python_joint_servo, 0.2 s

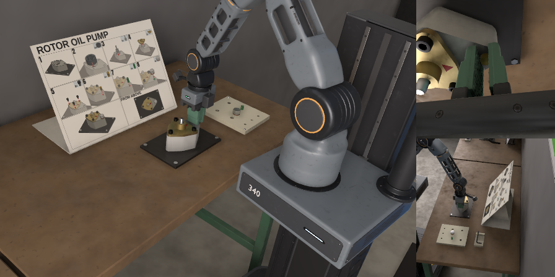R joints 91 36 116 0 28 -11, 50 -405 71, 0 0 -100, -99 -17 0, 11. Torso joints 591. Base. Camera 832 405 737, -61 -58 -55, -74 66 11
arm.servo_j([1.596, 0.626, 2.020, 0.003, 0.492, -0.200])
arm.gripper.move(0.011)
torso.move(0.591)
base.move(0.000, 0.000, 0.000)

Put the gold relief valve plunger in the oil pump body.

arm.servo_j([1.596, 0.626, 2.020, 0.003, 0.492, -0.197])
arm.gripper.move(0.026)
